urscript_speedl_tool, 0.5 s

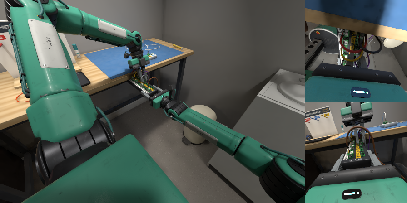R -21 397 541, -65 -1 76, 76 0 65, 70. L -52 370 614, 24 93 -28, 76 0 65, 14. Camera 1210, 0 66 75, 100 0 0

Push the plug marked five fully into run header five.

speedl(in_tool([0.001, 0.000, 0.000, 0.00, 0.00, 0.00]), a=5) # right
rq_move(116) # right
speedl(in_tool([-0.018, -0.001, -0.047, 0.00, 0.00, 0.00]), a=5) # left
rq_move(255) # left
